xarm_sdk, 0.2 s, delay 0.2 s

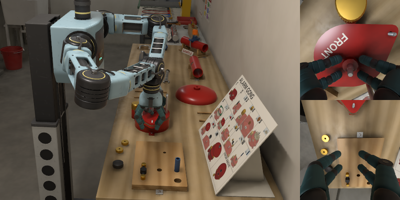R 334 -237 119, 0 0 -100, 100 0 0, 38, tips 19 -27 131, 19 27 131, -19 27 131, -19 -27 131. L 344 -24 56, 1 0 -100, 66 75 1, 30, tips 19 24 108, 19 -22 108, -19 -24 108, -19 23 108. Base. Camera 335 -1371 733, 0 91 -41, 100 2 4
right.set_servo_cartesian([333.8, -236.8, 119.4, -179.9, 0.1, 89.9])
right.set_gripper_position(286)
right.move_thumb(18.5, -27.1, 131.1)
right.move_index(18.6, 26.7, 131.0)
right.move_middle(-18.6, 26.5, 131.0)
right.move_ring(-18.6, -26.6, 131.0)
left.set_servo_cartesian([344.2, -24.2, 55.9, 179.7, 0.4, 138.5])
left.set_gripper_position(225)
left.move_thumb(18.7, 23.8, 108.5)
left.move_index(18.6, -21.9, 108.3)
left.move_middle(-18.6, -23.6, 108.3)
left.move_ring(-18.6, 22.7, 108.4)
base.move(0.0, 0.0, 0.0)

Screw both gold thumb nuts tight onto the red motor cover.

right.set_servo_cartesian([334.2, -236.9, 119.8, -180.0, 0.1, 89.9])
right.set_gripper_position(290)
right.move_thumb(18.5, -27.3, 131.1)
right.move_index(18.6, 26.4, 131.0)
right.move_middle(-18.6, 26.2, 131.0)
right.move_ring(-18.6, -26.9, 131.0)
left.set_servo_cartesian([318.6, -20.0, 127.9, 179.8, 0.4, 124.9])
left.set_gripper_position(210)
left.move_thumb(18.7, 22.1, 109.2)
left.move_index(18.6, -22.5, 109.3)
left.move_middle(-18.6, -22.0, 109.4)
left.move_ring(-18.6, 22.2, 109.5)
base.move(-0.2, -0.2, 0.0)
